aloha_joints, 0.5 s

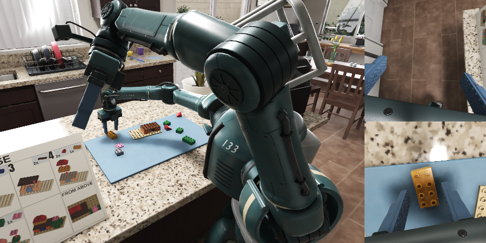R joints 82 62 -84 51 -97 81 42, 520 -594 56, 9 -10 -99, -80 -60 -1, 48. L joints 156 5 -119 79 -61 104 -118, 433 96 451, 39 49 -78, 28 -87 -41, 110. Torso joints 437. Base. Camera 300 500 646, -13 -88 -46, -99 14 1
[2.726, 0.093, -2.073, 1.381, -1.065, 1.822, -2.052, 1.00, 1.432, 1.082, -1.459, 0.883, -1.699, 1.414, 0.740, 0.44, 0.437, 0.000, 0.000, 0.000]

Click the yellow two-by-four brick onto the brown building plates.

[2.726, 0.093, -2.073, 1.381, -1.065, 1.822, -2.052, 1.00, 1.382, 1.072, -1.461, 0.867, -1.688, 1.361, 0.735, 0.44, 0.437, 0.000, 0.000, 0.000]
